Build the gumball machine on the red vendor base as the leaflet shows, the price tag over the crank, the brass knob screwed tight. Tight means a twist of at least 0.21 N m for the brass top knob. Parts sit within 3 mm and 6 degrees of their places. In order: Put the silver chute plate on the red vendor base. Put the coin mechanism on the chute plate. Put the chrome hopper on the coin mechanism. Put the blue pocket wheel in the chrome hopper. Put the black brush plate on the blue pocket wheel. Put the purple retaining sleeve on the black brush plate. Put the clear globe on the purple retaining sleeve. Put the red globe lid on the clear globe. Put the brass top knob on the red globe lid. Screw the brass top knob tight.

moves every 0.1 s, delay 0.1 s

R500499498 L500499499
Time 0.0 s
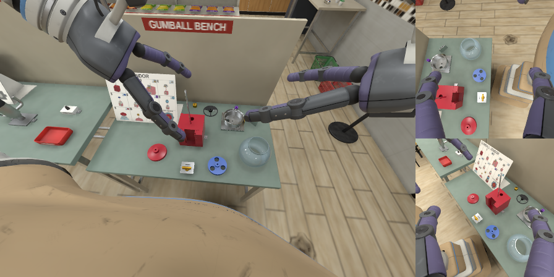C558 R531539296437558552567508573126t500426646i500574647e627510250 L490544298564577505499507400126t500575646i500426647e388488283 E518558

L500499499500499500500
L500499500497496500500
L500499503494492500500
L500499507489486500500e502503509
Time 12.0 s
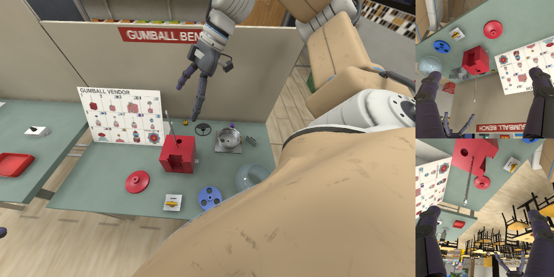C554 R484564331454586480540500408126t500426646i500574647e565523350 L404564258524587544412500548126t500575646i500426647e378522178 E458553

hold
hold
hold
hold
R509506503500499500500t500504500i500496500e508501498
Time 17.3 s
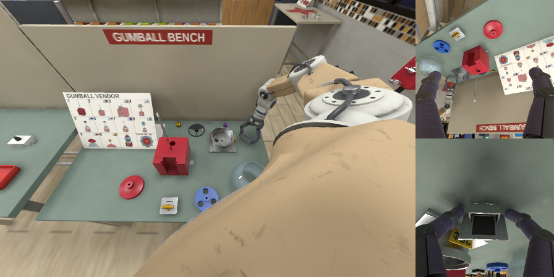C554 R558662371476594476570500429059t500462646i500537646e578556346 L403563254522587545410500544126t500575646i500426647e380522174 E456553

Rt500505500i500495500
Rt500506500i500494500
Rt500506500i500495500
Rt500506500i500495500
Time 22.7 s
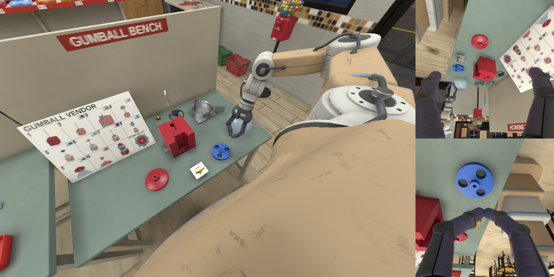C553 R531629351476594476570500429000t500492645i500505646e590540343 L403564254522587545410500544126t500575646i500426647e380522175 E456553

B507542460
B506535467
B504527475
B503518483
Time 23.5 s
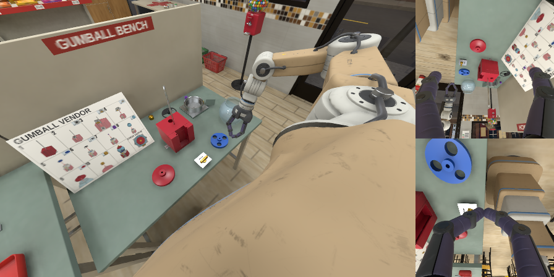C553 R531629351476594476570500429000t500492645i500505646e591540343 L404564254522587545410500544126t500575646i500426647e381522174 E456553

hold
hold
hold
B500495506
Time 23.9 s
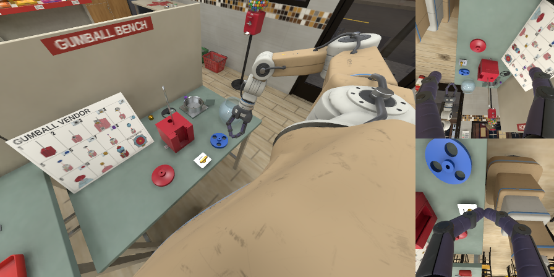C553 R531629351476594476570500429000t500492645i500505646e590540343 L403564254522587545410500544126t500575646i500426647e380522174 E456553

B499487516
B499478526
B499469536
B498460546
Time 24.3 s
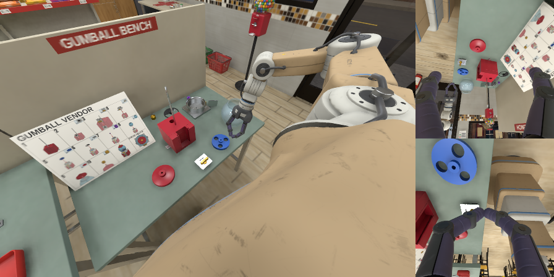C553 R531628351476594476570500429000t500492645i500505646e591540343 L404564254522586545410500544126t500575646i500426647e381522175 E456553

B498454554
B499448561
B499443567
B499438572
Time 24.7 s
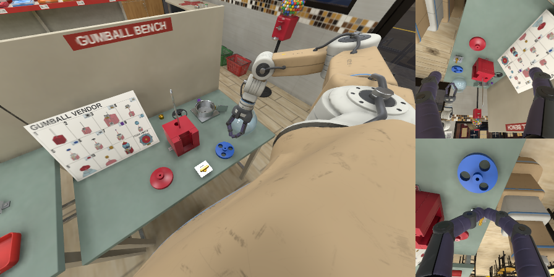C553 R531629351476594476570500429000t500492645i500505646e590540343 L403564254522586545410500544126t500575646i500426647e380522174 E456553

B500437574
B500436576
B499434577
B499435575
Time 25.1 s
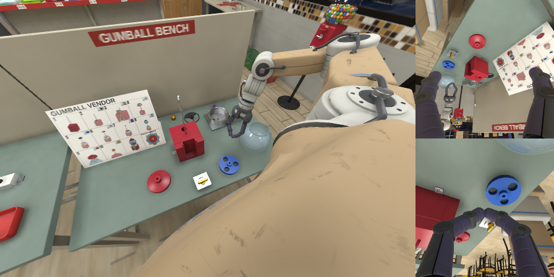C553 R530629351476594476570500429000t500492645i500505646e590540343 L403564254522587545410500544126t500575646i500426647e380522174 E456553

B499438572
B499443567
B499450559
B499456551
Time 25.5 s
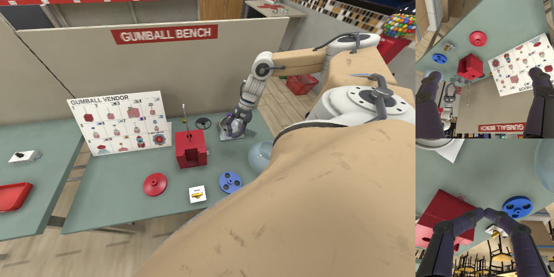C554 R530629351476594476570500429000t500492645i500505646e589540343 L403563254522587545410500544126t500575646i500426647e379522174 E456553

B499462545
B499471534
B499479524
B499488514
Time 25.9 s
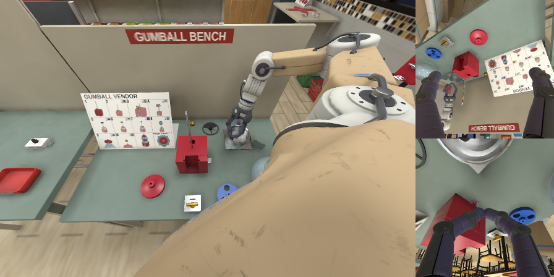C554 R530629351476594476570500429000t500492645i500505646e589540342 L403564254522587545410500544126t500575646i500426647e380522173 E456553

hold
hold
hold
hold
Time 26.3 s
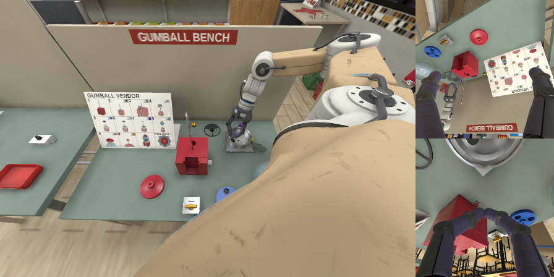C554 R530629351476594476570500429000t500492645i500505646e590540343 L403564254522587545410500544126t500575646i500426647e380522173 E456553

hold
hold
hold
hold
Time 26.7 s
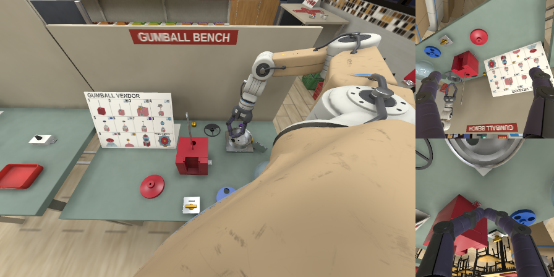C554 R531629351476594476570500429000t500492645i500505646e590540343 L403564254522587545410500544126t500575646i500426647e380522174 E456553

R513499503t500500499i500499500
R527500507499500501500t500488501i500512501
R540503510t500478501i500528501
R547506512499501502500t500472501i500533501
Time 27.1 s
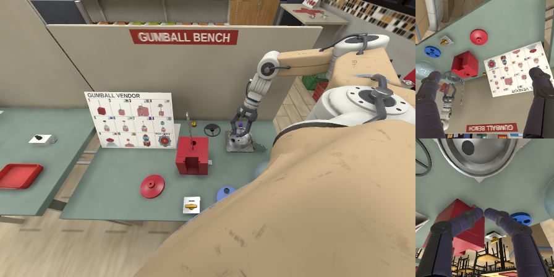C553 R538629353475594475570500429008t500486646i500510646e593540341 L403564254522587545410500544126t500575646i500426647e380522174 E456553

R550510513498501502500t500478500i500525500
R550513512t500488499i500513499
R549516512499500501500
R549518511499500501500i500501500
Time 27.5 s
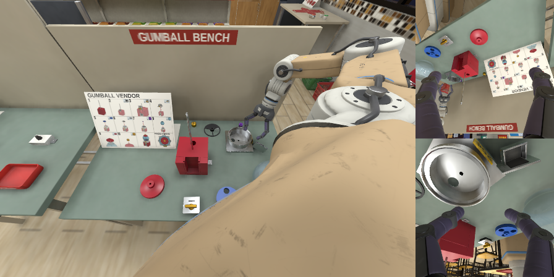C553 R559634359472592473570500428061t500461646i500538647e598540336 L403564254522587545410500544126t500575646i500426647e380522174 E456553

R546521509499500501500
R542523507499501501500t500501500
R532520505500501501500i500499500
R522516503
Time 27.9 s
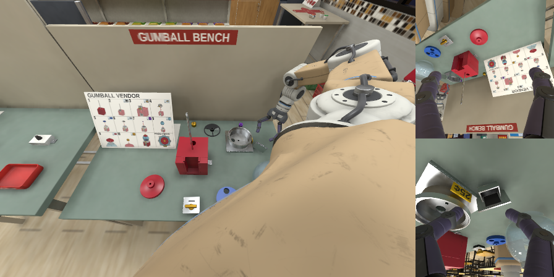C554 R578644363470591470569500428062t500460645i500539647e595544339 L403564254522587545410500544126t500575646i500426647e380522174 E456553

R511509501
R503501499
R500498499500500500500
R500498499
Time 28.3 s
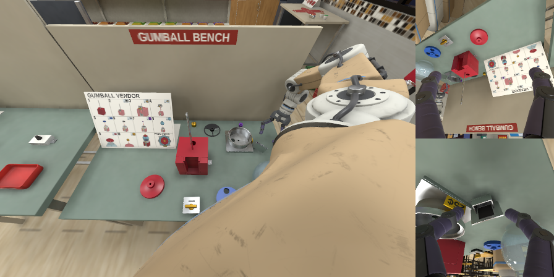C554 R582648364469591471569500428061t500461646i500538647e592547340 L403564254522587545410500544126t500575646i500426647e380522174 E456553

hold
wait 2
R501498498
hold
hold
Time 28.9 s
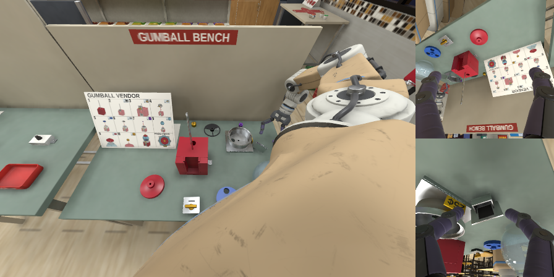C554 R582648364469590470569500428061t500461646i500538647e592547341 L403564254522587545410500544126t500575646i500426647e380522174 E456553

hold
R499502497501497503500t500505501i500495500
R497505496502494506500
R495508495503492508500i500495500
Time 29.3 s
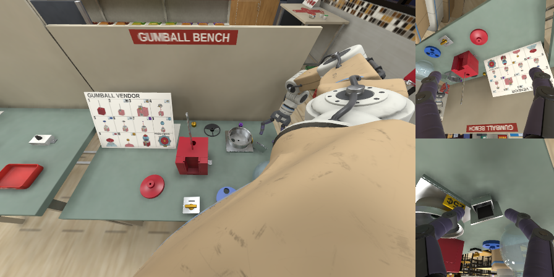C554 R582649364468590470571502430057t500463646i500537647e592547341 L403564254522587545410500544126t500575646i500426647e380522174 E456553

R495510494504490510500t500503499i500494499
R495510493504490511500t500509498i500487497
R495509494504490510500t500501500i500499500
R495507495504492508500
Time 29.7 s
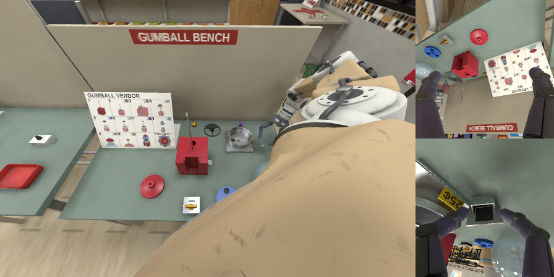C554 R580653361459586469579516441040t500470645i500527645e591551340 L403564254522587545410500544126t500575646i500426647e380522174 E456553

R497504496503495506500
R498501497502498503500
hold
Ri500501500
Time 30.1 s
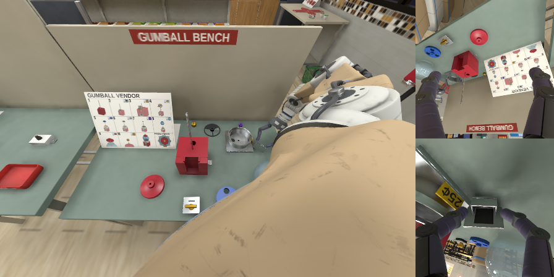C554 R578656361455584469582524447048t500467646i500532647e591553340 L403564254522587545410500544126t500575646i500426647e380522174 E456553

hold
R500499498t500498500i500502500
R498503497500499500500i500502500
R495507496500498500500
R494508496
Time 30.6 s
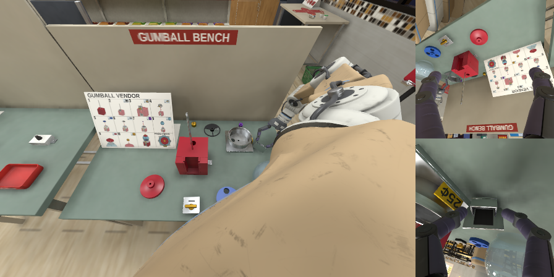C553 R577657360455584468582524448051t500466646i500533647e591554340 L403564254522587545410500544126t500575646i500426647e380522174 E456553

R495507496
R496507496
R496506496
R498503497
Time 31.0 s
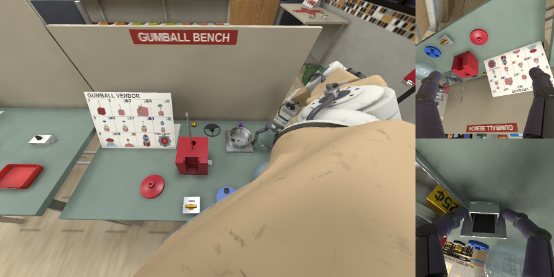C554 R575661359456584468582524449052t500466646i500534647e590556340 L403564254522587545410500544126t500575646i500426647e380522174 E456553

R499500498
hold
R499499499500500500500t500505500i500496501
hold
Rt500505500i500495500
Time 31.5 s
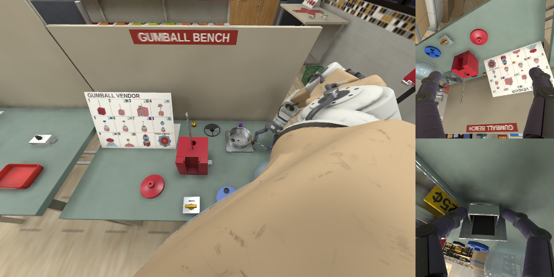C553 R575661359456584468583523449050t500466646i500533646e589557340 L403564254522587545410500544126t500575646i500426647e380522174 E456553

Rt500505500i500495500
Rt500500499i500495500
R500499498t500505499i500493499
Rt500515496i500479494
Rt500525492i500468487
R500497499t500526490i500465484
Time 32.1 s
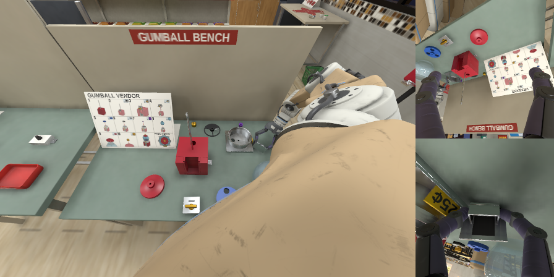C553 R575661359456584468583524449040t500471646i500527647e589557340 L403564254522587545410500544126t500575646i500426647e380522174 E456553

R502491499t500519493i500473489
R504483499t500512496i500482494
R505478499t500510497i500483495
R505476498t500511497i500481494
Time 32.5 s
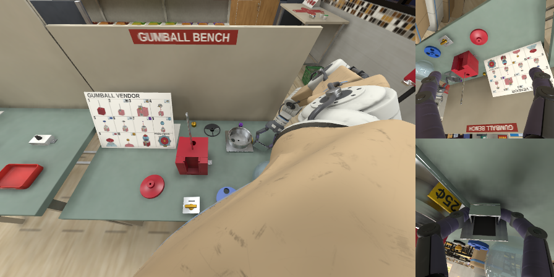C554 R576658359456584468582524449038t500473645i500528646e591554340 L403564254522587545410500544126t500575646i500426647e380522174 E456553

R505478498t500514496i500477492
R504483498t500517495i500474491
R502490499t500519494i500470489
Rt500522492i500467486
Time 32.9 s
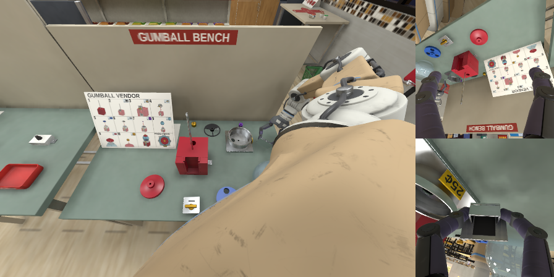C553 R578650358456584468582524449038t500473646i500527646e595548338 L403564254522587545410500544126t500575646i500426647e380522174 E456553

Rt500524491i500464484
R500498498
hold
R498496498
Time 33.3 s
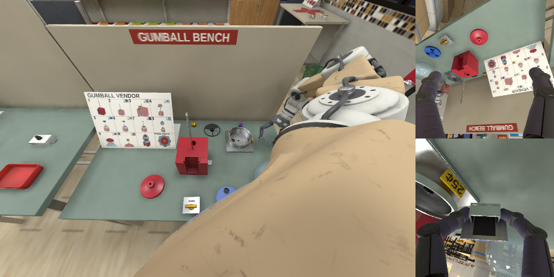C554 R578650358456584468583524449038t500473645i500527646e595547338 L403564254522587545410500544126t500575646i500426647e380522174 E456553

R491489496
R482480492
R472473488
R464469485
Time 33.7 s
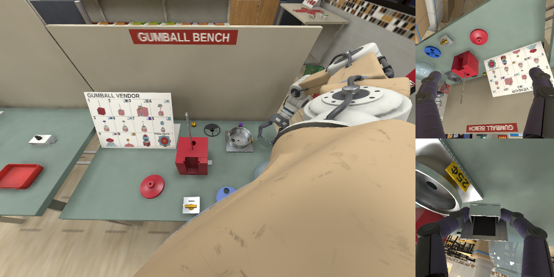C554 R574646357456584468582524449038t500473645i500527646e597544337 L403564254522587545410500544126t500575646i500426647e380522174 E456553

R460469483
R459471482
R459472483e506498493
R461474484e504502496
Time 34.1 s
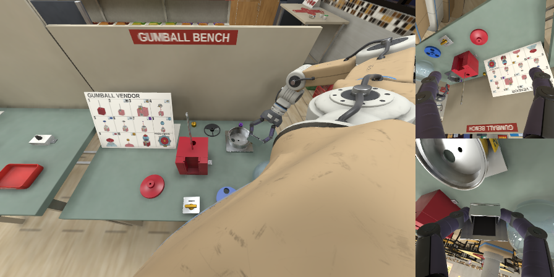C553 R558634351456584469583524449038t500473645i500527646e604538331 L403564254522587545410500544126t500575646i500426647e380522174 E456553

R468479487
R478484489
R488490494
hold
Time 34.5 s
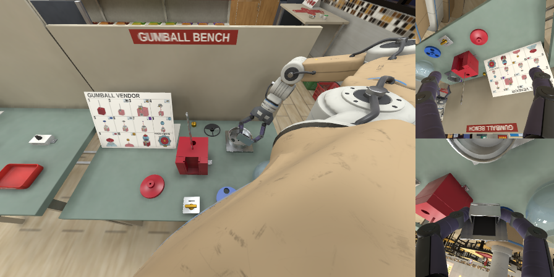C553 R544625345456584469583524449038t500473645i500527646e606538329 L403564254522587545410500544126t500575646i500426647e380522174 E456553

hold
hold
hold
R500498498 B500505494
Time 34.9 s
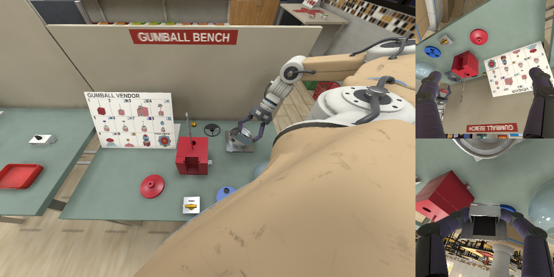C553 R543624345456584468582524449038t500473645i500527646e605538330 L403563254522587545410500544126t500575646i500426647e380522174 E456553

B501514484
B502523473
B504533462
B505542451
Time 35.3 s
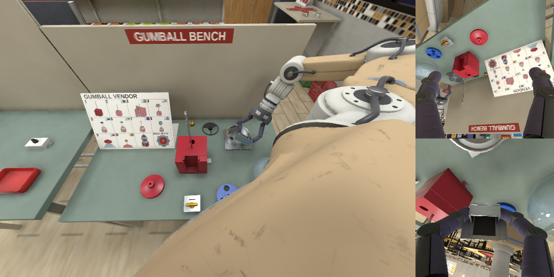C554 R543625344456584468583524449038t500473645i500527646e605538329 L403563254522587545410500544126t500575646i500426647e379522173 E456553

B506550442
B507557434
B508561429
B509564425
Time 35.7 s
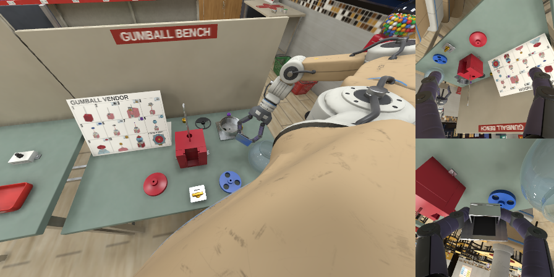C554 R543624345456584468582524449038t500473645i500527646e605538329 L403564254522587545410500544126t500575646i500426647e380522173 E456553

B509567422
B509570419
B509567422
B509565424
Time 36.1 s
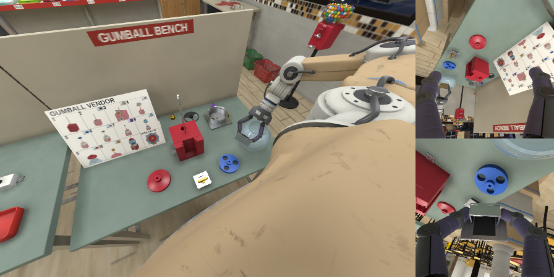C553 R543624345456584468582524449038t500473645i500527646e605538330 L403564254522587545410500544126t500575646i500426647e380522174 E456553

B508561429
B507557435
B506550443
B505542452
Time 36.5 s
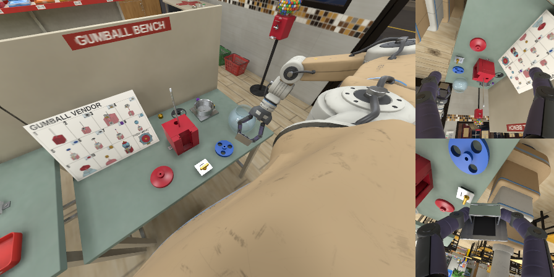C553 R543624345456584468582524449038t500473645i500527646e606538330 L403564255522587545410500545126t500575646i500426647e380522175 E456553

B503532462
B502522474
B501513485
hold
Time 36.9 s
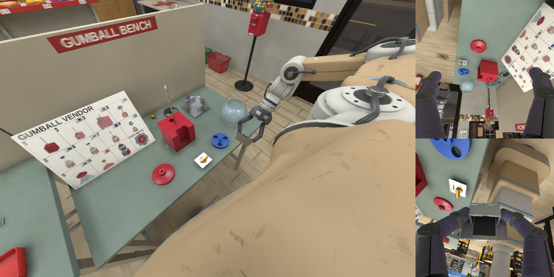C553 R544624345456584468582524449038t500473645i500527646e606538330 L403564255522586545410500544126t500575646i500426647e381522175 E456553

hold
hold
hold
hold
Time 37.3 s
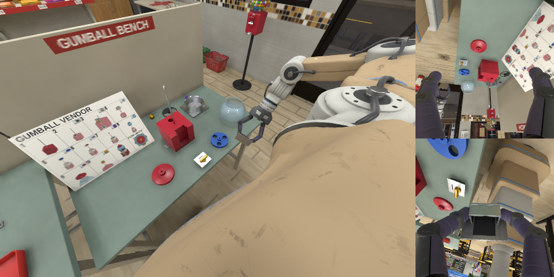C554 R543624345456584468582524449038t500473645i500527646e605538329 L403563254522587545410500544126t500575646i500426647e380522174 E456553

R495496499500504500500 L504502509t500496500i500505500e500495508
R490495500499508501500 L510505521t500488500i500512500e501490517
R485494502499512501500 L515508533t500488500i500512500e502486526
R481493502499515501500 L518510540t500490500i500511500e503487535
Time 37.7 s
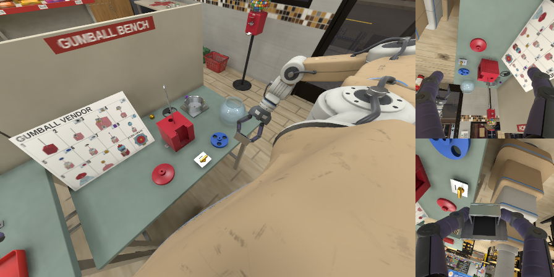C553 R541624345454584470579524444038t500473645i500527646e606538329 L405565259522587545411500545122t500570646i500431647e380520178 E456553

R478493502498517501500 L520511544t500493500i500511500e504493543
R478494502498518501500 L520511544t500495500i500511500e506500546
R477494502498518501500 L520512544t500495500i500511500e509502547
R476495502498518501500 L520512545501499500500t500494500i500504500
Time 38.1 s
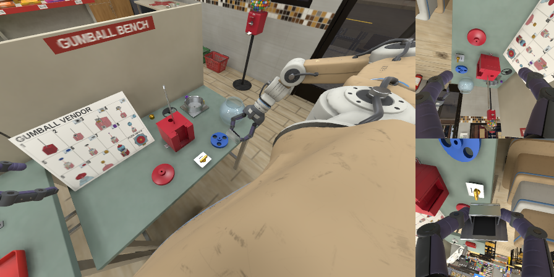C554 R532622347447583480563523426038t500473645i500527646e607539328 L413570278522587544411500545095t500558646i500446647e382516195 E456553

R475496502498519501500 L521513546t500493500i500504500
R476496502498519501500 L521513545t500492500i500503500
R476496501498518501500 L521512545t500501500i500506500
R476497501498518501500 L520512544t500493500i500519498
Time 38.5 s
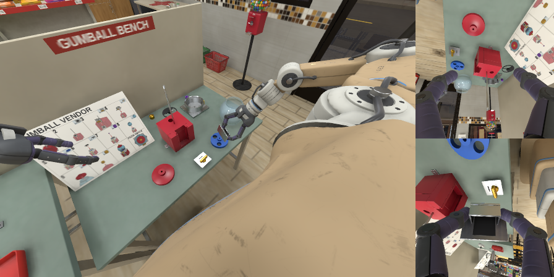C554 R521621348443582493540520411038t500473645i500527646e605539329 L422576298522587544410501544082t500550646i500452647e389518215 E456553

R476498502498518501500 L519511543t500498500i500501500
R475498502498518500500 L518511539
R475498501498518500500 L514508530
R475498502498519500500 L510505521
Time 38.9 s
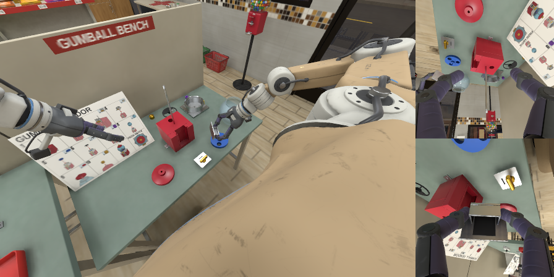C554 R510621350442581506515517403038t500473645i500527646e600540334 L430582316522587544410501544072t500547647i500458647e401520232 E456553

R476500502497518500500 L505501510
R475500502497518500500
R475501502497518499500
R475501502497518499500
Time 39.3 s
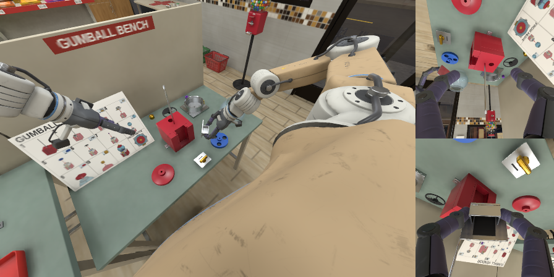C554 R500622352446582518488513402038t500473645i500527646e589542342 L432584323522587545410500544076t500547646i500455647e406521237 E456553

R475501503497518499500e456499520
R475502503497518500500
R476503503497518499500
R476503503497519499500
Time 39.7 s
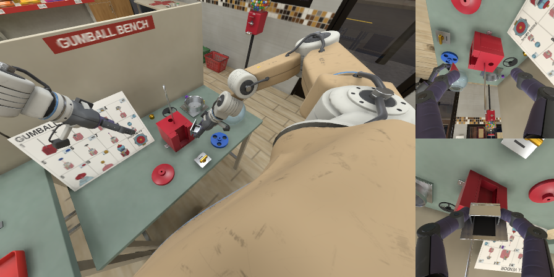C554 R489623354452584527462508408038t500473645i500527646e572542351 L432583323522587545410500544076t500547647i500455647e406521237 E456553

R476503503497519499500
R476504503497518499500
R478504503497517499500
R482504502497514499500
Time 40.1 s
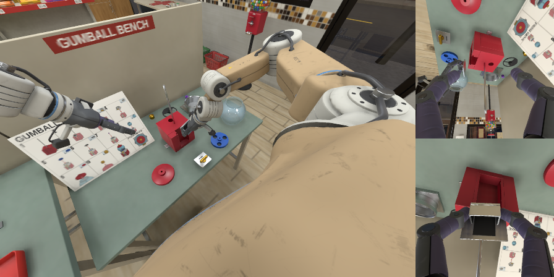C554 R479626356462586535439505421038t500473645i500527646e550542354 L433583323522587545410500544076t500547646i500455647e406521237 E456553

R487502502498511499500
R491501501499508499500
hold
R499499498
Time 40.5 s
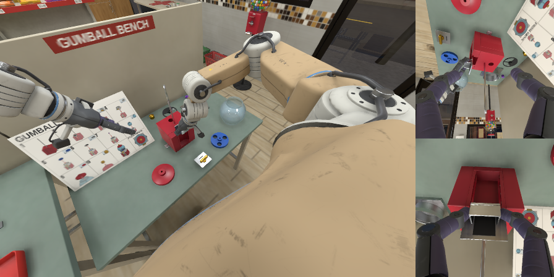C554 R473628358470588537426503432038t500473645i500527646e539543352 L433583323522587545410500544076t500547646i500455647e407521237 E456553

R500498498500500500500
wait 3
L500499497
L499499496
hold
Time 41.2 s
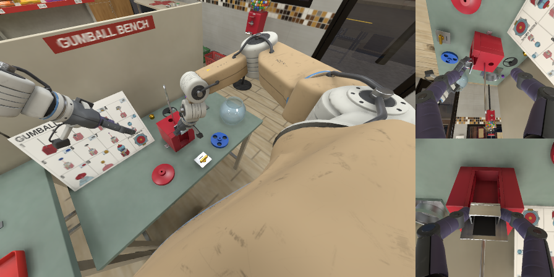C554 R473628358470588537426503433038t500473645i500527646e538543352 L433583323522587545410500544076t500547646i500455647e406521237 E456553

hold
R501498499
R501501499
R502503499500499501500
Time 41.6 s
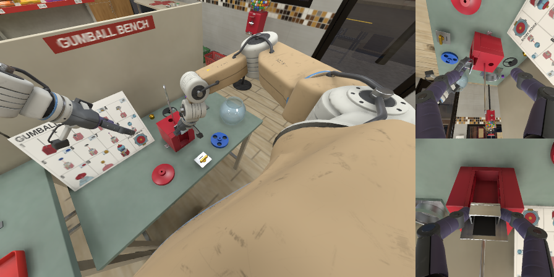C554 R473628358470588537426503433038t500473645i500527646e538543352 L433583322522587545410500544076t500547646i500455647e406521237 E456553

R501504499
R501504499
R500504498
R500504498
